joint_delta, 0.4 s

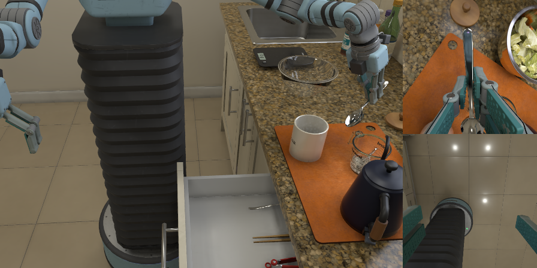R joints 70 0 45 0 -115 0, 553 -212 358, 0 0 -100, 0 -100 0, 120. L joints 23 64 73 36 -98 -76, 330 656 316, -2 40 -92, 83 52 21, 9. Torso joints 487. Camera 1135 143 829, -79 6 -61, 7 100 1

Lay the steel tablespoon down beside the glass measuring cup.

R500500499499500500500 L480524351671527491491
